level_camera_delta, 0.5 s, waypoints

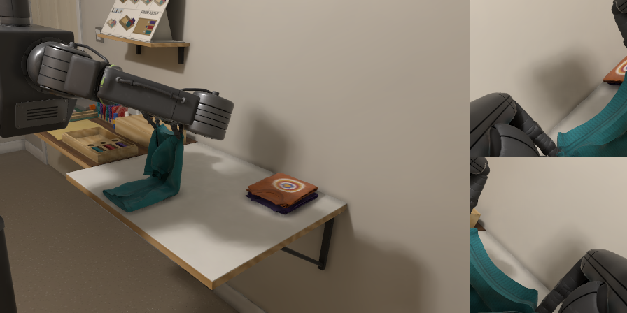R -151 391 1213, 5 93 36, 47 -34 81, 0, tips 13 29 105, 14 42 105, 5 38 53, -9 36 47, -18 36 43. L -251 392 1315, 36 93 6, -80 34 -50, 0, tips 13 -32 105, 14 -44 106, 5 -38 53, -9 -36 47, -18 -35 43. Base. Camera 1385, 2 35 94, 100 -7 0

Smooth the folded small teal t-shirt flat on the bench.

R500500500t502522491i504479489m500500500r500499500l500500500 L500500499501500500500t502475489i505524488m500500500r500500500l501501501
